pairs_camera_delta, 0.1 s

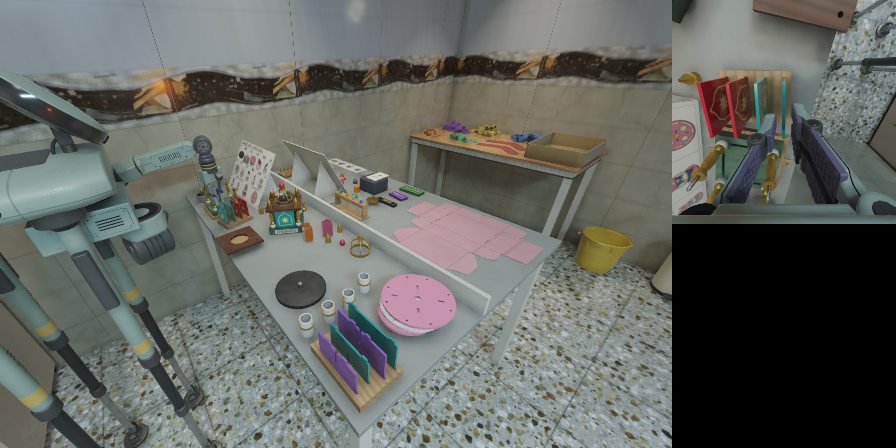R -531 -108 1261, 4 86 51, -67 41 -63, 18. Base. Camera 663, -4 -86 -51

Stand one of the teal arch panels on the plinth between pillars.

position x=+0 y=+10 z=+6 rotation rx=+0.0 ry=+0.4 rz=+0.3 | base forward=+0 left=+0 turn_left=+0.0
